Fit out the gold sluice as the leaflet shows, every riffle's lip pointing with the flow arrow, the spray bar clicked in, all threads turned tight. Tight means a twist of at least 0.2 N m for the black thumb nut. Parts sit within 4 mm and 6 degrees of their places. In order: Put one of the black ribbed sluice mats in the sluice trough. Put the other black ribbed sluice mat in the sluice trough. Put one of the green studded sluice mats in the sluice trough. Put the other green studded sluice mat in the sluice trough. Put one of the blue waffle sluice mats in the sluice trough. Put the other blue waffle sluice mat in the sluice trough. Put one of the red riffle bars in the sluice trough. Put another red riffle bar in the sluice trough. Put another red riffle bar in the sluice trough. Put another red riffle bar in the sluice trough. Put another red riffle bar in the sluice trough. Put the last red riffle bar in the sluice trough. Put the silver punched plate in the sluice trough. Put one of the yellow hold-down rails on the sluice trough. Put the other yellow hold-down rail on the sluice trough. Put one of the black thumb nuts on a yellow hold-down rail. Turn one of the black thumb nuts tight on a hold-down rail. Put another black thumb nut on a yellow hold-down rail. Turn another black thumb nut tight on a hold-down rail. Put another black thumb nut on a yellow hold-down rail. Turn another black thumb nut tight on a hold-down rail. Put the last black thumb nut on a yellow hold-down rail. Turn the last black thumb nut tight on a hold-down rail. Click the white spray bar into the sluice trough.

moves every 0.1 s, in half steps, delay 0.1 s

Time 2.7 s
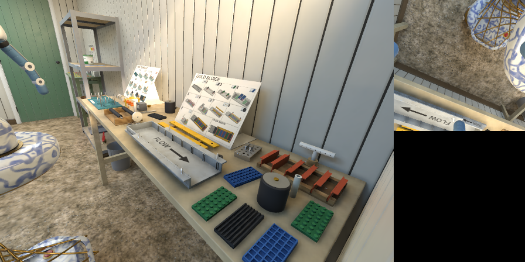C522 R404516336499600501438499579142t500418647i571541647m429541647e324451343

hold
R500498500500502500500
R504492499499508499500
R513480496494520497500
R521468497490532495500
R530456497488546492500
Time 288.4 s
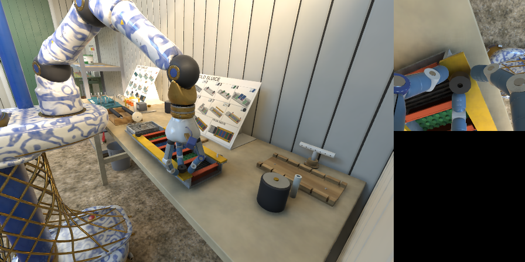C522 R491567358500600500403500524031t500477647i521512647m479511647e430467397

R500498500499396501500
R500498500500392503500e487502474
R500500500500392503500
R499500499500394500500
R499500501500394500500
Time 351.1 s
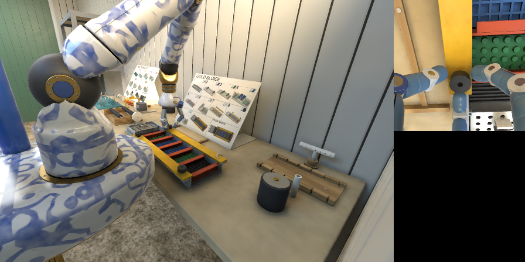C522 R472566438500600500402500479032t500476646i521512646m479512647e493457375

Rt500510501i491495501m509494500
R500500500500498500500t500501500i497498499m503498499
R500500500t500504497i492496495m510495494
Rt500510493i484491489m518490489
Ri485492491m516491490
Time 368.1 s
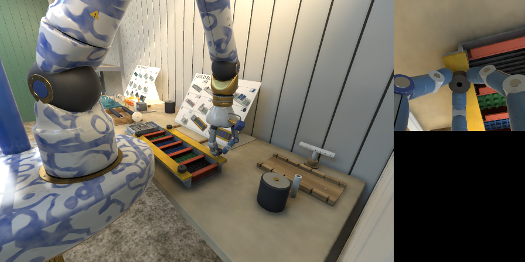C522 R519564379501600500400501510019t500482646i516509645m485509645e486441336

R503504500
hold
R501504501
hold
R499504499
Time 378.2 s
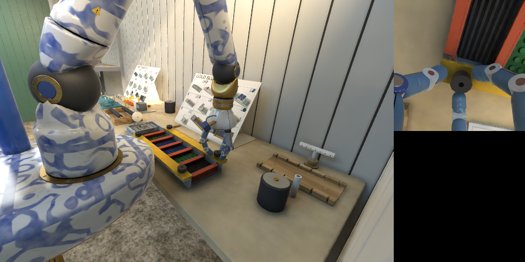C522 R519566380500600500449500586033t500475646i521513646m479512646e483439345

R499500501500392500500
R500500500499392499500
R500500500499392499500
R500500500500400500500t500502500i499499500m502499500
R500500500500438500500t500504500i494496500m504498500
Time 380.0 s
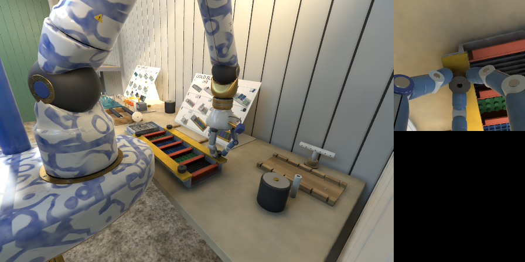C522 R518566380500600500402500517020t500482646i516509646m484510646e487442338

R500498500501608501500t500510495i485493492m514491492
R501498501500608500500m515491492
R501498501500608500500i484493492
R503498500500608500500
R503498500500608500500
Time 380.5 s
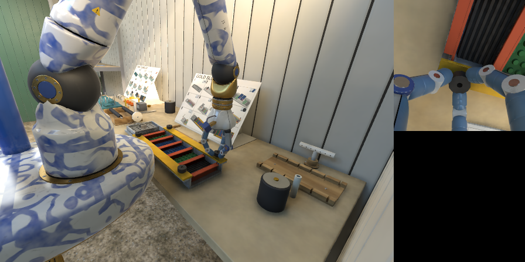C522 R518566380500600500463500593020t500482645i516508646m484509646e483439346

R501498501500608500500
R503498500500608500500
R501498499500608500500t500511495m513491492
R501498499501608499500
R503498500501608499500e491498517
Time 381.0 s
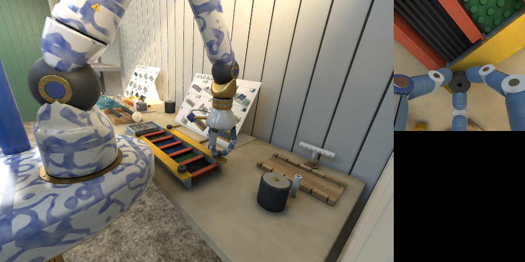C522 R518566380500600500560500580020t500482645i516508646m485509646e479438353

R503498500500608500500
R501498499500608500500
R501498499501608499500i483495492m513491493
R501498499501608499500
R501498499500608500500
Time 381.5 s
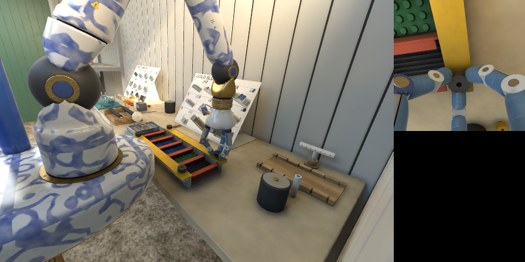C522 R518566380500600500600500490020t500482646i516508646m484508646e476438359

R501498499500608500500
R501498499500608500500
R501498499501606499500
R501498499501606499500
R500498500500608500500i486493493m516493492
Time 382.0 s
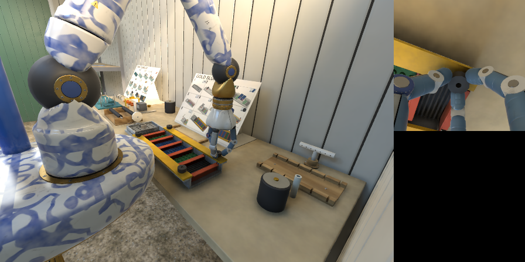C522 R518566380500600500544500410020t500482646i514509646m483508646e473438366

R500498500500608500500
R500498500501608499500
R500498500501608499500
R500498500500600500500e488504522
R500498500500562500500
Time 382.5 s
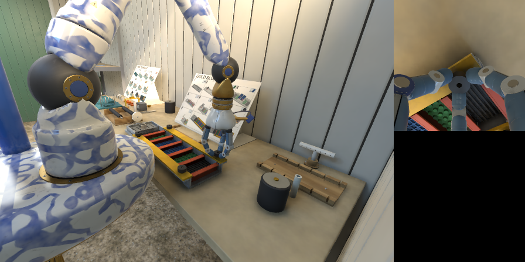C522 R518567380500600501446500416020t500482646i515509646m483509646e469439373

R500498500499524499500i485493491m515490491
hold
Rt500506497i489495494m510493494
Rt500505498i492496496m508495496
Rt500502499i497499499m503498499
Rt500499500i501500500m500501500
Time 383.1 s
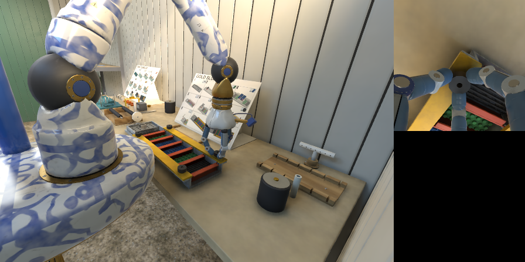C522 R518566380500600500425500434022t500482646i516509646m483509647e468440375

Ri501500500m499500500
Rt500498500i501501500m499500500
Rt500498500i501501500m498501500
Rt500497500i502501500m498501500
Rt500498500
Rt500498500i503501500
Ri502501500m499501500
R500500500500492500500t500498501
R500500500500454500500i501501500
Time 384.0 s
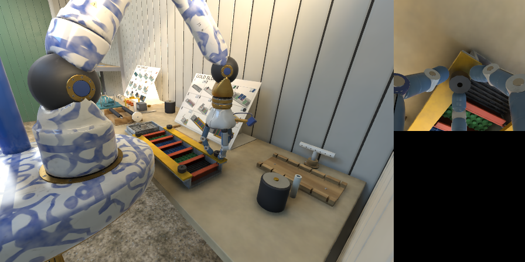C522 R518566380500600500425500434030t500477646i520511647m480511647e468440375

R501500499499416501500
R501500499499398501500
R500498500500394500500
R500498500500392500500
R499500499499394501500
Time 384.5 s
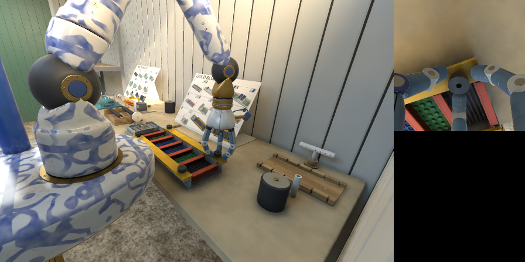C522 R519566380500600500488500401032t500476647i521512647m479512647e471439370

R500500500499394501500
R500500500499394501500
R500500500500394500500
R500500500501394501500
R500498500499394501500
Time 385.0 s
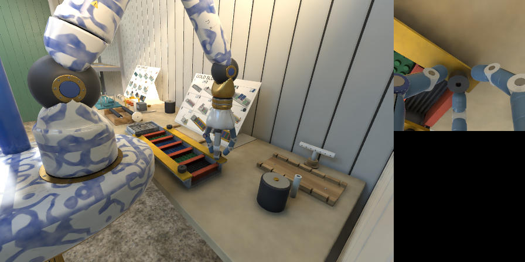C522 R518566380501600500578499437032t500476647i521512647m479512647e474438363

R500498500499394501500
R500500500500394500500
R500500500500394500500
R500500500499394501500
R500500500499394501500
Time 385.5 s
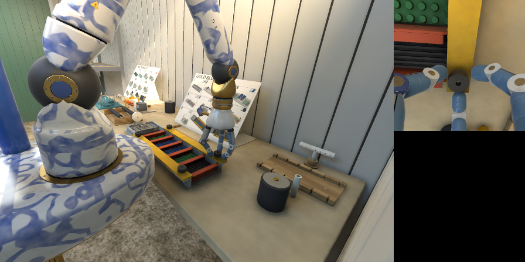C522 R518566380500600500595500533032t500476647i521512647m479512647e477438357

R501500499500394500500
R499500499500394500500
R500500500500394500500
R500500500500394500500
R500500500500394500500
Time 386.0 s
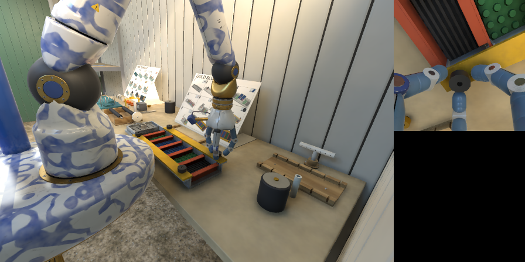C522 R519566380500600500523500597032t500476647i521512647m479512647e481438350

R500500500499394499500
R500500500499394499500e517508468
R500500500500396500500
R499500499500394500500
R500500500500402500500t500503500i498498500m503498500
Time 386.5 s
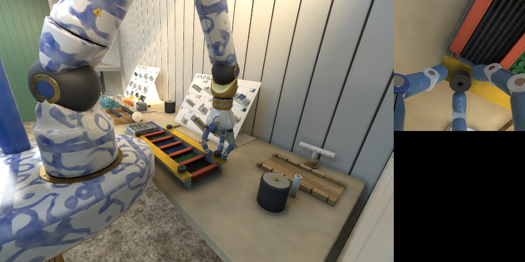C522 R519566380500600500430500572032t500476647i521512647m479512647e485440342

R500500500500438500500t500506500i496497500m505497500
Ri496497500
Rt500506500i495498500m505497500
Ri495498500m501500500
R500498500500500500500t500505498i494497497m507496497
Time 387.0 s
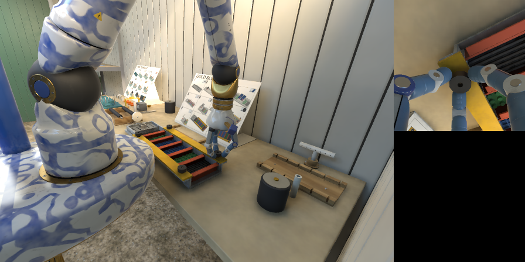C522 R519566380500600500405500532022t500482647i518510647m483510648e487442338

Rt500509495i488493493m513493493
R500500500t500507496i490494494m511494494
Ri491495495
Rt500508496i490494494m511494494
Ri489494494m512493494
hold
Ri488494494
R500498500500508500500t500509496m513493493
R500498500500544500500i488493494
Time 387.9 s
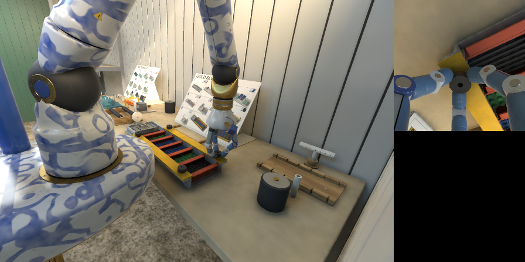C522 R519566380500600500405500532020t500483646i517509646m484509647e487442338

R500498500500584500500i487493494m513492493
R500498500500602500500t500510495i486493493m514491492
R500498500500608500500t500511494i484493491m515490491
R500498500500606500500t500512494i483492491
R500498500500606500500
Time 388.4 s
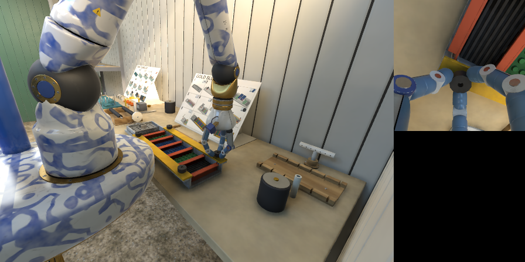C522 R519566380500600500451500587020t500483646i517509646m485510646e484440345

R500498500500606500500
R501498501501606501500
R501498501501606501500
R501498501500606500500
R501498501501606499500
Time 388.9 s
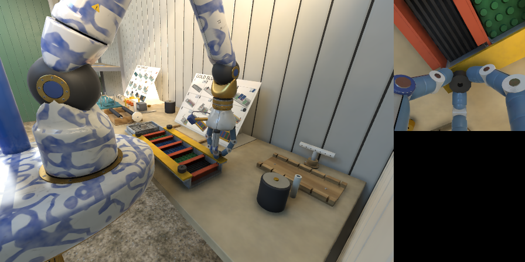C522 R518567380499600500547500588019t500483646i517508646m485509646e480438352

R501498501501608499500
R501498501500608500500i483494492
R501498501500606500500
R503498500501604499500
R503498500501604499500
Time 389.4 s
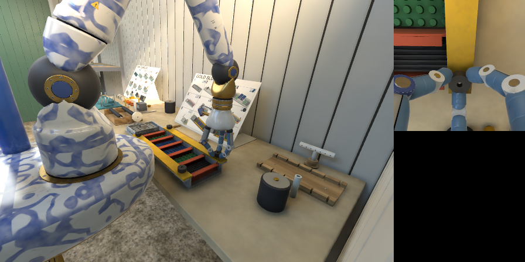C522 R518567380500600500600500507019t500482646i516508646m484508646e477438359

R503498500500606500500e489500518
R503498500500606500500
R503498500501606499500
R503498500501608499500
R501498499500606500500i486493492
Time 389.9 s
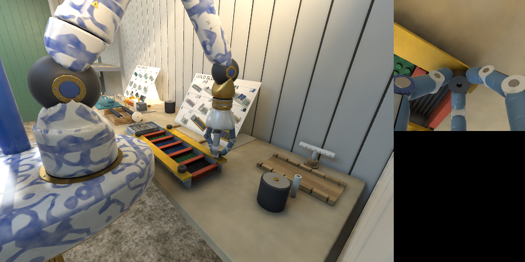C522 R518567380500600500560500420019t500482646i515509646m484508646e474438365

R501498499500606500500
R501498499500606500500
R501498499499606499500
R501498499500606497500
R501498499501598499500
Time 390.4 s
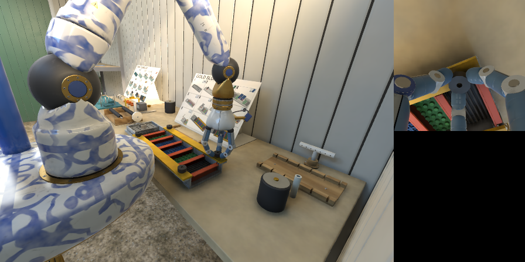C522 R518567380499600500464500407020t500483646i515509646m483508646e470439372

R501498499500562500500
hold
hold
Ri486491492
Rt500509496i489493494m513493494
Rt500503499i496498498m504498498
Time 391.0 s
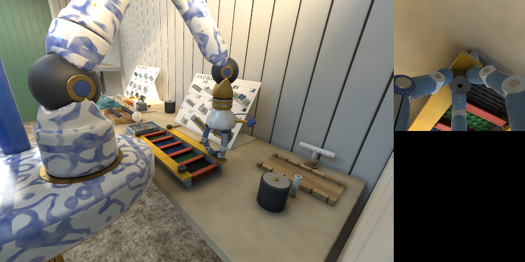C522 R518567380500600500425500434021t500483646i516510646m483509647e468440376

Rt500499500i500501500m499500500
Rt500499500i501501500m499500500
Rt500498500i502501500m499501500
R500498500500500500500t500498500i502501500m499501500
Rt500496500i503501500m498502500
Rm498501499
hold
Rt500498500i501501500
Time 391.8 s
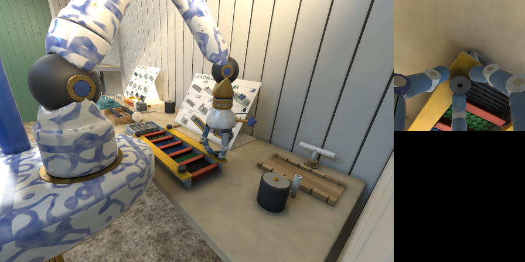C522 R519566380500600500425500434030t500477646i520511646m479511646e468440376

R499500499500492500500i501501500m500501500
R499500499500456500500
R500500500499416501500
R500500500499398501500
R500500500500394500500
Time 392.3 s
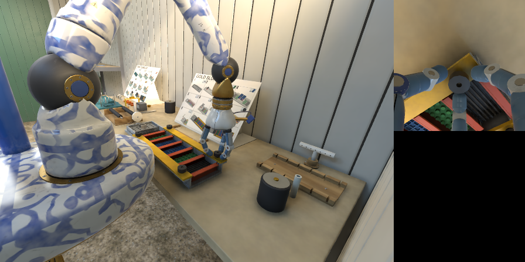C522 R518567380500600500459499409032t500476646i521512646m479512646e469440374

R500500500500394500500
R500500500500394500500
R500500500499394501500
R501498499499394501500
R501498499500396500500
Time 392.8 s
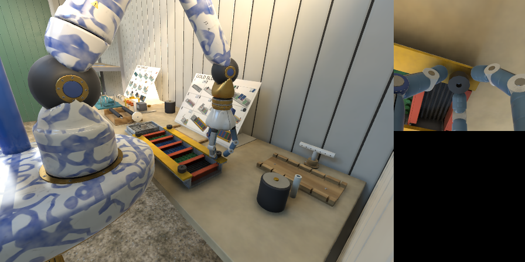C522 R518567380500600499556500417032t500476646i521512646m479512646e473438367

R500500500500394500500e515498467
R499500499499394501500
R500500500499396501500
R500500500500394500500
R500500500500394500500
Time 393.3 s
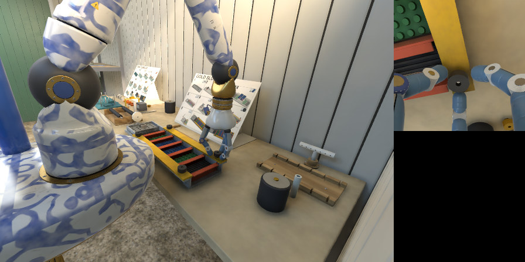C522 R518567380500600500600500502032t500476646i521512646m479512646e476438359

R500500500499394501500
R500500500499396501500
R500500500500396500500
R499500499500394500500
R500500500500394500500
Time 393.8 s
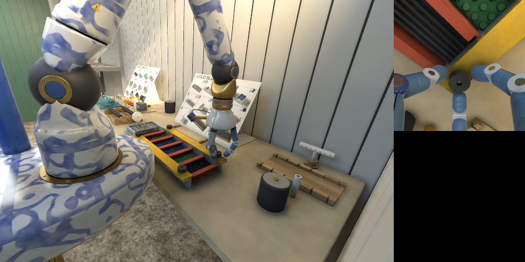C522 R518567380500600500552500585032t500476646i521512646m479512646e480438353

R500500500499394501500
R500500500499394501500
R500500500500394500500
R500498500500396500500
R500498500500394500500
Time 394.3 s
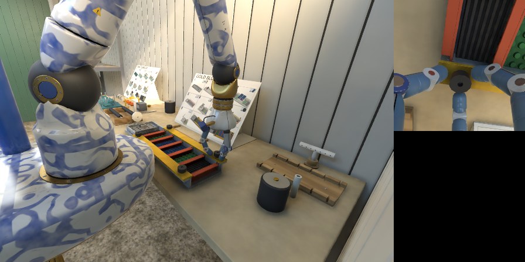C522 R519567380500600500456500590032t500476646i521512646m479512646e483440346

R500500500500394500500
R500500500500402500500t500503500i498499500m501499500
R499500499500440500500t500505500i496498500m503498500
R500500500501478499500
Rt500505500i496497500m503498500
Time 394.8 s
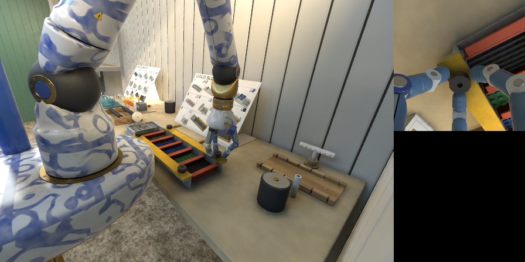C522 R519566380499600500406499533027t500479646i518511646m481511646e487442339

R500500500t500504500i496497500m503498500
Ri501500500m503498500
Rt500501499i499499499m501500500
Rt500506497i492495496m506496497
Rt500510495i487492493m511494494
Ri487492494
hold
Rm510494495
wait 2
R500498500500544500500
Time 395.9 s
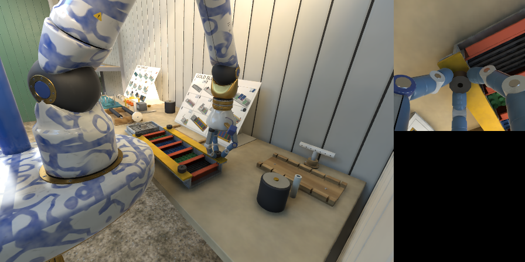C522 R519567380500600500406500533020t500483646i516509646m484509646e487442339

R500498500500590500500
R500500500500606500500m511493495
R500500500500606500500t500511496i486492493m512492494
R500498500501606501500t500512495i484492492m513491493
R500498500501606501500t500513494i483491491m514491492
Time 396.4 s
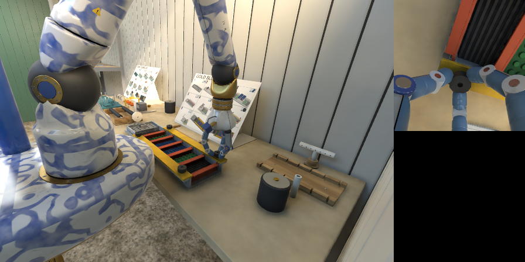C522 R518567380500600500461500592020t500483646i516509646m484509646e484440345

R501500501500606500500
R501500501500606500500
R501500501500606500500e491496519
R501500501500606500500
R501498501500606500500
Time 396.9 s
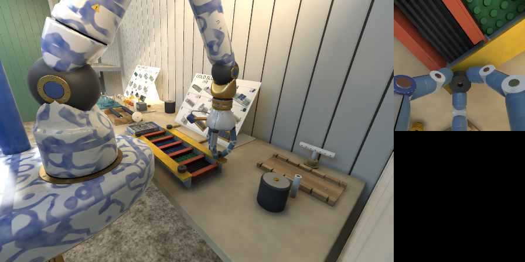C522 R518567380500600500557500582019t500483646i516509646m485509646e480438352

R501498501501606499500
R503500500501606499500
R503500500501606499500
R503500500500606500500
R503498500500606500500i483493492
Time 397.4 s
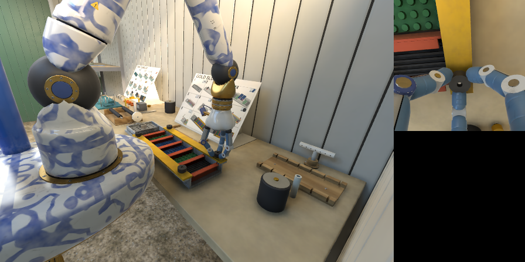C522 R518567380500600500600500497019t500483646i516508646m484509646e477438358

R503500500501606499500
R503500500501606499500
R501498499500606500500
R501500499500606500500
R501500499500606497500
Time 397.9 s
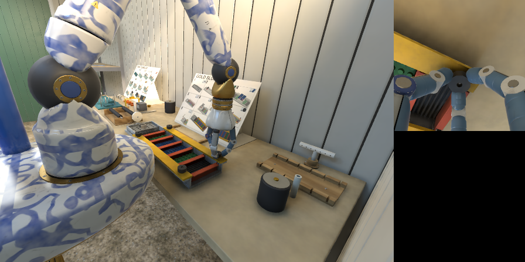C522 R518567380499600500551501414019t500483646i515509646m484508646e474438365

R501498499500606497500i485491491
R501500499500606500500
R501500499500606500500e491504522
R501498499500606500500
R500498500501598499500
